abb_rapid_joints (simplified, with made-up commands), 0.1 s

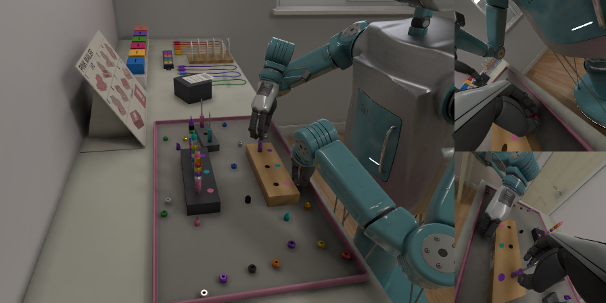R joints 58 31 -40 132 55 -95 22, 435 -79 101, 0 1 -100, 65 76 1, 27, tips 15 26 124, 24 68 125, 6 68 125. L joints 57 38 -55 124 79 -78 -28, 368 65 22, 0 0 -100, 18 98 0, 8, tips 15 -35 123, 24 -56 125, 6 -58 124. Torso joints 204. Base. Camera 686 693 547, -17 -83 -54, -98 18 3
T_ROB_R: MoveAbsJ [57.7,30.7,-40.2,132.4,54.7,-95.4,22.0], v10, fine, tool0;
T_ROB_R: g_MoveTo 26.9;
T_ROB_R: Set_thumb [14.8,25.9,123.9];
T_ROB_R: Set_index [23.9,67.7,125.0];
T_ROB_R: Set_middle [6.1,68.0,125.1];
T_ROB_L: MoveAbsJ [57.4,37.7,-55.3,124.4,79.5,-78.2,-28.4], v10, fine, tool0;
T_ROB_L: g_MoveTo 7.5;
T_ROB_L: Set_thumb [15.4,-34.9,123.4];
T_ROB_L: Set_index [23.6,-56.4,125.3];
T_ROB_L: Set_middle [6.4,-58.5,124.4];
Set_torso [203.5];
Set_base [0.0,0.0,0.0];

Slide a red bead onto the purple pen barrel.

T_ROB_R: MoveAbsJ [65.4,29.6,-38.8,132.2,60.0,-100.3,27.3], v400, fine, tool0;
T_ROB_R: g_MoveTo 26.8;
T_ROB_R: Set_thumb [14.7,26.1,123.9];
T_ROB_R: Set_index [23.9,67.0,125.0];
T_ROB_R: Set_middle [6.0,67.4,125.0];
T_ROB_L: g_MoveTo 0.0;
T_ROB_L: Set_thumb [16.5,-44.1,120.6];
T_ROB_L: Set_index [22.4,-50.8,123.3];
T_ROB_L: Set_middle [6.2,-55.3,123.5];
